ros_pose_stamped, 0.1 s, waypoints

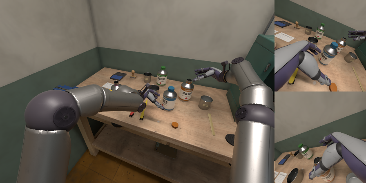R 738 -419 203, 43 75 -50, 86 -50 -2, 106, tips 17 -13 136, 28 115 137, 6 115 138, -18 116 134. L 580 -152 128, -5 -79 -61, -99 -3 12, 102, tips 16 8 136, 28 -110 138, 6 -111 138, -17 -111 134. Camera 58 -4 580, 81 -4 -59, -4 -100 0
right_pose: {position: {x: 0.7376, y: -0.4188, z: 0.2027}, orientation: {x: -0.753, y: -0.428, z: -0.429, w: 0.257}}
right_gripper: {position: 0.1056}
right_thumb: {thumb_x: 0.0166, thumb_y: -0.0126, thumb_z: 0.1356}
right_index: {index_x: 0.0284, index_y: 0.1150, index_z: 0.1372}
right_middle: {middle_x: 0.0055, middle_y: 0.1152, middle_z: 0.1382}
right_ring: {ring_x: -0.0177, ring_y: 0.1162, ring_z: 0.1341}
left_pose: {position: {x: 0.5802, y: -0.1519, z: 0.1285}, orientation: {x: 0.663, y: -0.605, z: 0.278, w: 0.342}}
left_gripper: {position: 0.1022}
left_thumb: {thumb_x: 0.0164, thumb_y: 0.0081, thumb_z: 0.1365}
left_index: {index_x: 0.0279, index_y: -0.1103, index_z: 0.1379}
left_middle: {middle_x: 0.0055, middle_y: -0.1109, middle_z: 0.1377}
left_ring: {ring_x: -0.0172, ring_y: -0.1115, ring_z: 0.1337}

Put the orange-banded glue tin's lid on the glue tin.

right_pose: {position: {x: 0.7371, y: -0.4186, z: 0.2022}, orientation: {x: -0.756, y: -0.427, z: -0.427, w: 0.254}}
right_thumb: {thumb_x: 0.0166, thumb_y: -0.0124, thumb_z: 0.1363}
right_index: {index_x: 0.0288, index_y: 0.1149, index_z: 0.1366}
right_middle: {middle_x: 0.0055, middle_y: 0.1154, middle_z: 0.1382}
right_ring: {ring_x: -0.0172, ring_y: 0.1162, ring_z: 0.1341}
left_pose: {position: {x: 0.5589, y: -0.1562, z: 0.1267}, orientation: {x: 0.668, y: -0.639, z: 0.220, w: 0.312}}
left_gripper: {position: 0.1026}
left_thumb: {thumb_x: 0.0164, thumb_y: 0.0082, thumb_z: 0.1364}
left_index: {index_x: 0.0282, index_y: -0.1101, index_z: 0.1377}
left_middle: {middle_x: 0.0055, middle_y: -0.1119, middle_z: 0.1376}
left_ring: {ring_x: -0.0174, ring_y: -0.1112, ring_z: 0.1337}
